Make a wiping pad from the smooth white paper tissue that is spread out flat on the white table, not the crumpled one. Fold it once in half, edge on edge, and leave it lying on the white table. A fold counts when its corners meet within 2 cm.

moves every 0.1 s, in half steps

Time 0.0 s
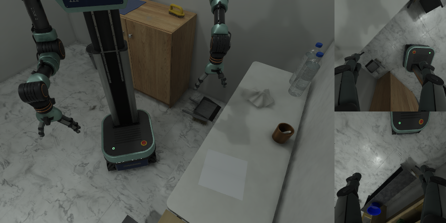C548 R381680380500600500598500521126t500425646i512574647m488574647e365629458 L552671445500600500402500479126t500575645i512426647m488426647e551577517

R497498501 L497498501t500499500i500501500m500501500
L501492489500496500500t500491500i500509500m500509500
L507484472500490500500t500488500i500512500m500512500
L510474450500484500500t500489500i500511500m500511500
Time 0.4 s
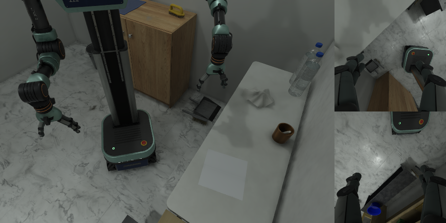C548 R381680380500600500598500521126t500425646i512574647m488574647e365629458 L553670443500600500403500476115t500567646i512435647m488435647e549581516

L514464429500478500500t500492500i500511500m500511500
L517456417501474498500t500494500i500511500m500511500
L519452414499470497500t500494500i500511500m500511500
L519448414498470499500t500494500i500511500m500511500
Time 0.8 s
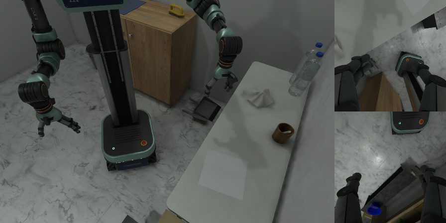C548 R381680380500600500598500521126t500425646i512574647m488574647e365629458 L558660423500600500410500456090t500556646i512449647m488449647e543597503

L519444414500470500500t500493500i500511500m500511500
L519442414501470498500t500492500i500511500m500511500
L518440415499470497500t500492500i500511500m500511500
L518438420499470497500t500491500i500512500m500512500
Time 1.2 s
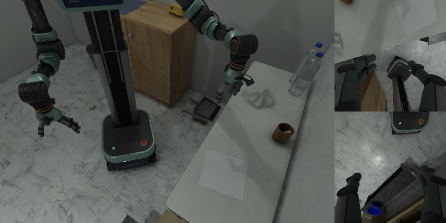C548 R381680380500600500598500521126t500425646i512574647m488574647e365629458 L562648405499600500423500437068t500547646i512463647m488463647e537604481

L518434420499470497500t500491500i500512500m500512500
L518432420500470500500t500491500i500512500m500512500
L517432422500468500500t500489500i500511500m500511500
L515430425499470497500t500488500i500506500m500506500
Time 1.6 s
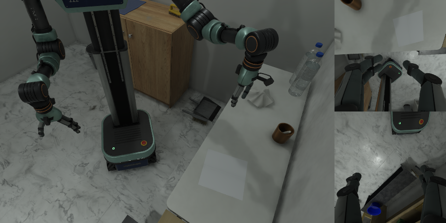C548 R381680380500600500598500521126t500425646i512574647m488574647e365629458 L566634387499600501439500420042t500535646i512476647m488476647e532598458

L514426427499470497500t500487500i500504500m500504500
L514428433499470497500t500497499i500502499m500502499
L513430440499472497500t500492498i500508498m500508498
L510438451498478499500t500494500i500501500m500501500
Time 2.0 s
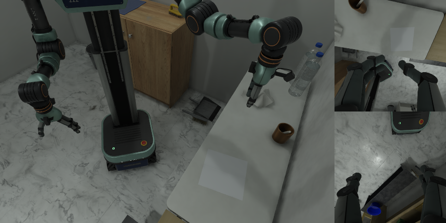C548 R381680380500600500598500521126t500425646i512574647m488574647e365629458 L569619372500600500458500409026t500525645i512482646m488482646e529582440

L505454465498484499500t500492498i500504499m500504499
L502474481499490497500t500485495i500510497m500510497
L501486494t500500501i500498501m500498501
Lt500504502
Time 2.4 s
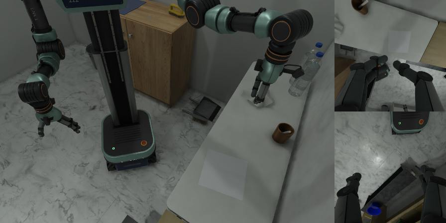C548 R381680380500600500598500521126t500425646i512574647m488574647e365629458 L570615368501600500463500407015t500517644i512485646m488485646e527573434

Li500493502m500493502
hold
hold
hold
L495496506
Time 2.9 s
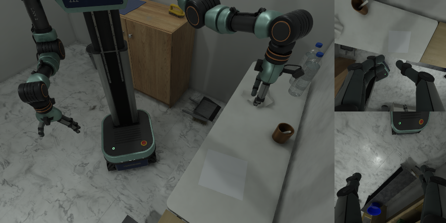C548 R381680380500600500598500521126t500425646i512574647m488574647e365629458 L570615368501600500463500407024t500521645i512480647m488480647e527573434

hold
hold
hold
R499500502
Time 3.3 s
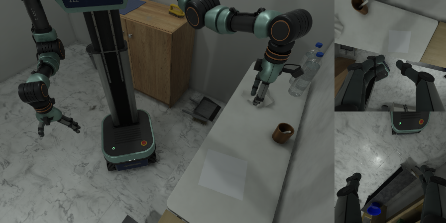C548 R381680380500600500598500521126t500425646i512574647m488574647e365629458 L570615369501600500463500407024t500521645i512480647m488480647e527574434

R499504502 L496500503
R499510502e501512498 L496508503e500502496
R498518504e499522497 L496518503e498512495
R498526504e499530497 L496526503e500522496
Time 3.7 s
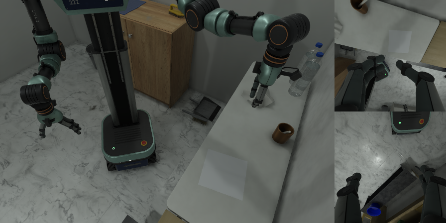C548 R381683380500600500598500521126t500425646i512574647m488574647e365631458 L570618369500600500463500407024t500521645i512480647m488480647e527576434

R497532501e500534496 L497530501500500500500e500528496
R497538501e500540496 L498536504e499534497
R497544501e500542496 L498542504e499538497
R499550502e501542498 L496550503e498542499
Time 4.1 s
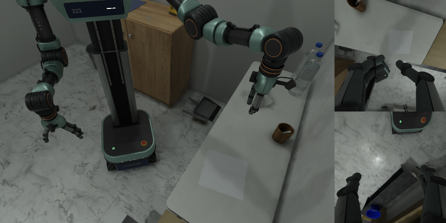C548 R381693380500600500598500521126t500425646i512574647m488574647e365639458 L570627369500600500463500407024t500521645i512480647m488480647e527584434

R499546502e501542498 L496546503e499540497
R499540502e502540496 L496538503e499536497
R497540501e500540496 L498536504e499536497
R499542502e500542496 L496540503e499538497
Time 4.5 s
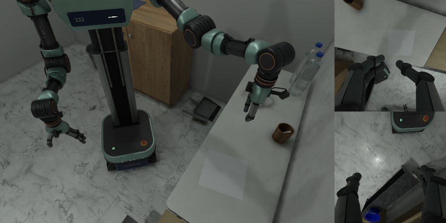C548 R381701380500600500598500521126t500425646i512574647m488574647e365648458 L570636369500600500463500407024t500521645i512480647m488480647e527593434

R499540502e502542496 L496540503e499538497
R499538502e502542496 L496538503e499538497
R497538501e499542497 L498538504e499538497
R497542501e499542497 L498540504e499538497
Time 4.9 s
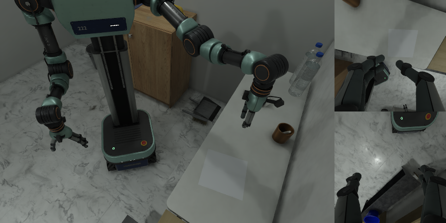C548 R381711380500600500598500521126t500425646i512574647m488574647e365657458 L570646369500600500463500407024t500521645i512480647m488480647e527602434

R499540502e500542496 L496538503e499538497
R499540502e502540496 L496538503e499538497
R499540502e502540496 L496538503e499536497
R499538502e499540497 L498538504e499536497
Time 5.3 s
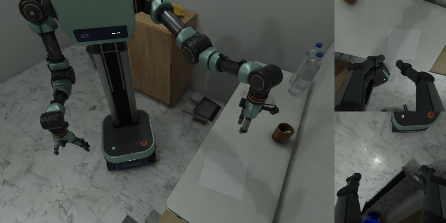C548 R381721380500600500598500521126t500425646i512574647m488574647e365666458 L570655369500600500463500407024t500521645i512480647m488480647e527612434

R499538502e500542496 L498536504e499536497
R497542501e500542496 L498540504e499538497
R498540499e500540496 L497538501e499536497
R499536502e502540496 L497536501e499536497
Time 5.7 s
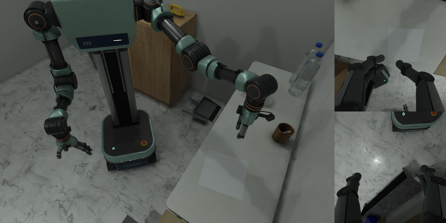C548 R381730380500600500598500521126t500425646i512574647m488574647e365675458 L570664369500600500463500407024t500521645i512480647m488480647e527620434

R499540502e501542498 L496538503e499538497
R499538502e499540497 L496536503e499538497
R499540502e499540497 L498538504e499538497
R497540501e499540497 L499538502e499536497
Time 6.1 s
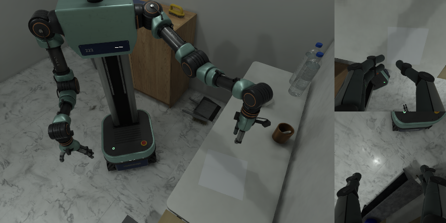C548 R381738380500600500598500521126t500425646i512574647m488574647e365684458 L570673369500600500463500407024t500521645i512480647m488480647e527629434

R497540501e499540497 L496540503e499538497
R499540502e501542498 L496538503e499538497
R500538500e502542496 L496536503e499538497
R499538502e502542496 L499536502e499538497
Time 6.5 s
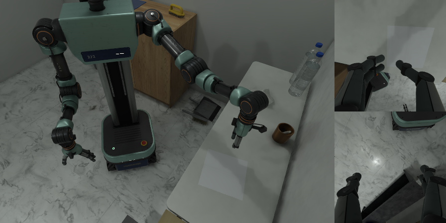C548 R381747380500600500598500521126t500425646i512574647m488574647e365693458 L570682369500600500463500407024t500521645i512480647m488480647e527638434

R499540502e499542497 L499540502e499540497
R499542502e499542497 L498540504e499540497
R500538500e499540497 L496538503e499538497
R497538501e499542497 L496538503e499538497
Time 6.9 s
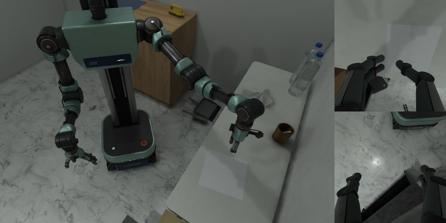C548 R381756380500600500598500521126t500425646i512574647m488574647e365703458 L570691369500600500463500407024t500521645i512480647m488480647e527647434

R497534501e499542497 L497534501e499536497
R499528502e502540496 L499526502e500532496
R499522502e502530496 L498518504e499524497
R500512500e501516498 L498510504e501512498
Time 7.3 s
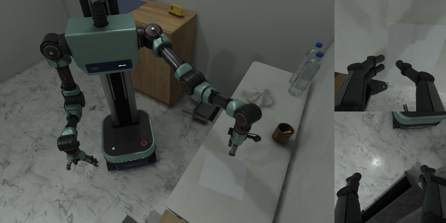C548 R381762380500600500598500521126t500425646i512574647m488574647e365711458 L570697369500600500463500407024t500521645i512480647m488480647e527655434

hold
hold
hold
L497500501
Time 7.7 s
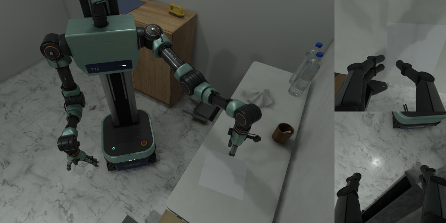C548 R381762380500600500598500521126t500425646i512574647m488574647e365711458 L570697369500600500463500407024t500521645i512480647m488480647e527655434

hold
L497500501
L496516505
L496536509
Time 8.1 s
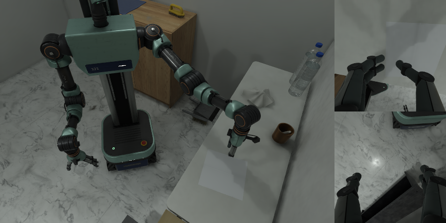C548 R381762380500600500598500521126t500425646i512574647m488574647e365711458 L570699369500600500463500407024t500521645i512480647m488480647e527656434

R499500502 L496548509
L497552507
L496546505
L496534503
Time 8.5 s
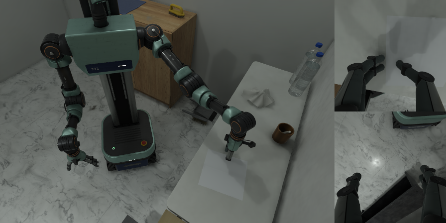C548 R381762380500600500598500521126t500425646i512574647m488574647e365711458 L569710370500600500463501407024t500521645i512480647m488480647e527662436

L496522503
L499516502
L499512502
L497508501
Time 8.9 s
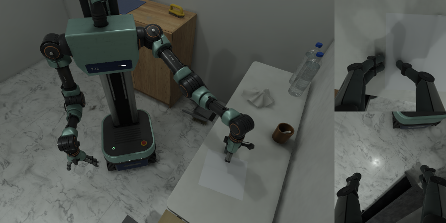C548 R381762381500600500598500521126t500425646i512574647m488574647e365711458 L570713370501600500463500407024t500521645i512480647m488480647e526663437

L496510503
hold
hold
L497506501t500496500i500505500m500504500
L497504501
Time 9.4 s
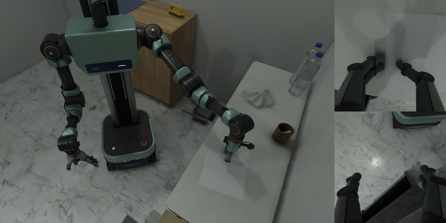C548 R381762381500600500598500521126t500425646i512574647m488574647e365711458 L570713370501600500463500407023t500520645i512481647m488480646e526663436

Lt500496500i500505500m500505500
Lt500496499i500503499m500503499
Lt500487495i500510496m500510496
L498502504t500480491i500516494m500516494
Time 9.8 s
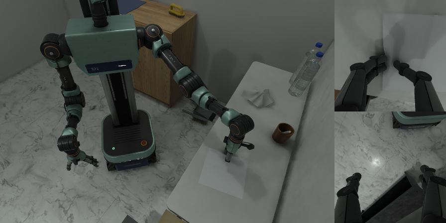C548 R381762380500600500598500521126t500425646i512574647m488574647e365711458 L569714370501600500463500407013t500515644i512485646m488485646e526663436

Lt500484493m500513495
L499494502t500493497i500507498m500507498
Lt500498500i500503500m500503500
Lt500501502i500500501m500500501
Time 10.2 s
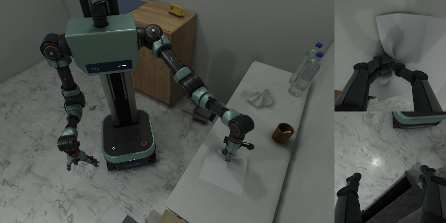C548 R381762380500600500598500521126t500425646i512574647m488574647e365711458 L570714370500600500463500407000t500505641i512494644m488493643e526663437

Lt500502502i500499501m500499501
Lt500503502i500499501m500499501
Lt500503502i500499501m500498501
Lt500501502i500501501m500501501
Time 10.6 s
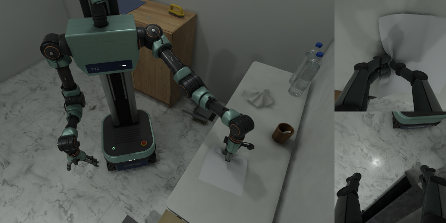C548 R381762380500600500598500521126t500425646i512574647m488574647e365711458 L570714370500600500463500407000t500507643i512493645m488492645e526663436

hold
hold
hold
Lm500501500
